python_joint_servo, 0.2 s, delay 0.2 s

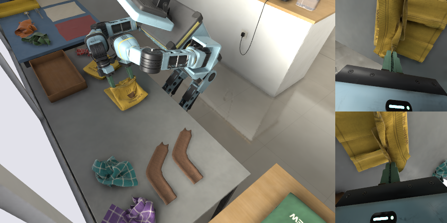R joints 122 16 -77 88 95 -82 -112, 527 39 106, -2 37 -93, -7 93 37, 2. L joints 144 6 -99 102 111 -101 97, 403 32 109, -3 38 -93, 6 -92 -38, 3. Torso joints 305. Base. Camera 819 960 954, -38 -52 -76, -81 59 0
right.servo_j([2.122, 0.272, -1.339, 1.539, 1.660, -1.438, -1.951])
right.gripper.move(0.002)
left.servo_j([2.509, 0.107, -1.730, 1.787, 1.940, -1.771, 1.684])
left.gripper.move(0.003)
torso.move(0.305)
base.move(0.000, 0.000, 0.000)

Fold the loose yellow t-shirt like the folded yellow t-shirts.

right.servo_j([2.041, 0.365, -1.313, 1.610, 1.653, -1.353, -1.993])
right.gripper.move(0.000)
left.servo_j([2.517, -0.020, -1.822, 1.682, 1.963, -1.780, 1.670])
left.gripper.move(0.000)
